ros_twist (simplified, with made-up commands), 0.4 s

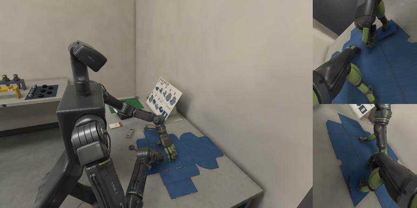R 347 -63 808, 8 8 -99, 77 63 11, 29, tips 16 17 107, 16 78 107, 6 44 74, -10 40 66, -21 39 60. L 435 16 796, 2 -2 -100, -17 99 -2, 96, tips 15 37 105, 21 -130 107, 4 -131 108, -13 -131 105, -30 -124 85. Base. Camera 96 -727 1569, 30 84 -45, 95 -31 5

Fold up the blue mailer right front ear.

right_twist: {linear: {x: -0.003, y: -0.039, z: 0.060}, angular: {x: 0.00, y: 0.00, z: 0.05}}
right_gripper: {position: 0.029}
right_thumb: {thumb_x: 0.000, thumb_y: 0.000, thumb_z: 0.000}
right_index: {index_x: 0.000, index_y: 0.000, index_z: 0.000}
right_middle: {middle_x: 0.000, middle_y: 0.000, middle_z: 0.000}
right_ring: {ring_x: 0.000, ring_y: 0.000, ring_z: 0.000}
right_little: {little_x: 0.000, little_y: 0.000, little_z: 0.000}
left_twist: {linear: {x: 0.000, y: 0.000, z: 0.000}, angular: {x: 0.00, y: 0.00, z: 0.00}}
left_gripper: {position: 0.096}
left_thumb: {thumb_x: 0.000, thumb_y: 0.000, thumb_z: 0.000}
left_index: {index_x: 0.000, index_y: 0.000, index_z: 0.000}
left_middle: {middle_x: 0.002, middle_y: 0.005, middle_z: 0.000}
left_ring: {ring_x: 0.000, ring_y: 0.000, ring_z: 0.000}
left_little: {little_x: 0.000, little_y: 0.000, little_z: 0.000}
cmd_vel: {linear: {x: 0.000, y: 0.000}, angular: {z: 0.000}}
